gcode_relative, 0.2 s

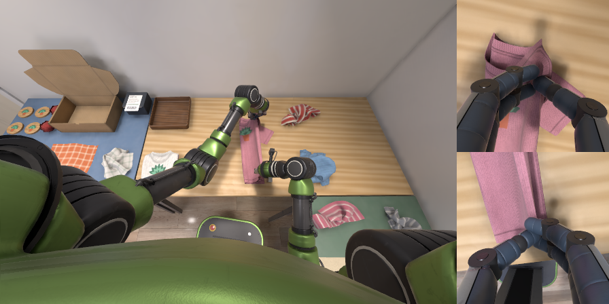R 380 -103 90, 25 6 -97, 8 -100 -4, 0, tips 0 0 143, 12 0 145, -12 5 147. L 690 -42 88, 26 6 -96, 21 -98 0, 0, tips 0 8 144, 12 -2 147, -12 -3 146. Base. Head 9 63. Camera 96 9 813, 45 7 -89, 15 -99 0

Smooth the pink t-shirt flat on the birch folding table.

T1 G91 G1 X3.0 Y-12.7 Z-5.9 A0.7 B-0.5 C-0.3 S0.4
T2 G91 G1 X2.6 Y-12.2 Z-6.8 A0.3 B-1.1 C-0.3 S0.0
